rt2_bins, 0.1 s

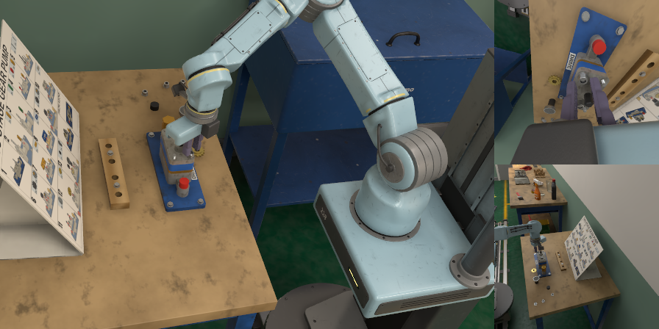R 479 -174 113, 0 -1 -100, 86 50 0, 19. Camera 821 788 1071, -32 -65 -69, -94 28 17

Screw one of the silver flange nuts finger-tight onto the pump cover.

0 128 128 128 128 128 148 188
